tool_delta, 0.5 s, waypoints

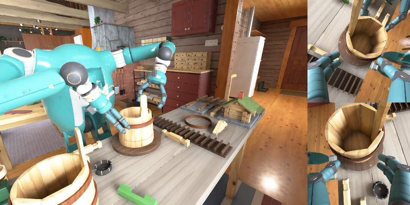R -143 245 501, 37 85 38, 63 7 -77, 90, tips 0 -54 146, 12 54 147, -12 53 147. L -23 199 619, -32 88 -35, -92 -20 34, 89, tips 0 54 146, 12 -53 147, -12 -53 147. Base. Camera 364, 0 31 95, 100 1 0

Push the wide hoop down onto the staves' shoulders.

R500500501t500500500i500500500m500500500 L489496513495504536499t500500500i500500500m500500499 B500500500
